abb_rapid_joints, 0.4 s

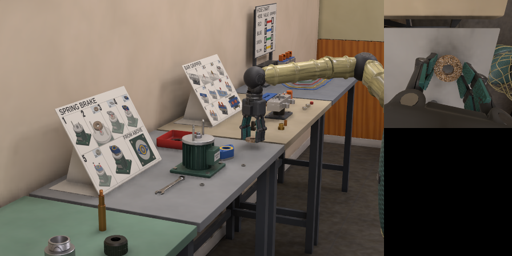R joints 138 73 45 112 -78 -86 -27, 631 -475 44, 1 0 -100, -87 49 0, 54. Torso joints 490. Camera 414 1890 680, 18 -95 -25, -98 -19 0
MoveAbsJ [137.9,72.7,45.2,111.9,-77.6,-86.4,-27.1], vmax, fine, tool0;
g_MoveTo 53.9;
Set_torso [490.5];

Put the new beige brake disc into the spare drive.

MoveAbsJ [139.8,65.3,48.1,108.9,-70.7,-88.4,-28.2], vmax, fine, tool0;
g_MoveTo 44.3;
